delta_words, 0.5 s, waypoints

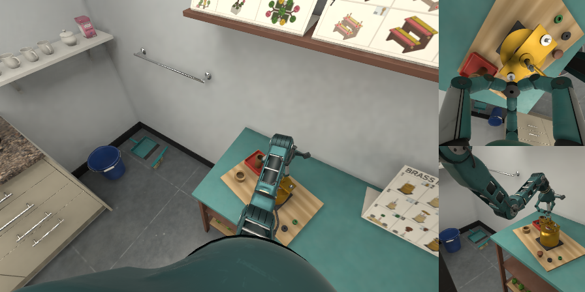R 247 717 441, -1 100 -1, -65 -1 -76, 21, tips 0 -19 135, 16 9 135, -16 9 135. Base. Camera 918, 0 78 62, 100 0 0

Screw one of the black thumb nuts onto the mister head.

R down 5 tipaway 0 close 15t500507496i490493493m510494493 B500500500
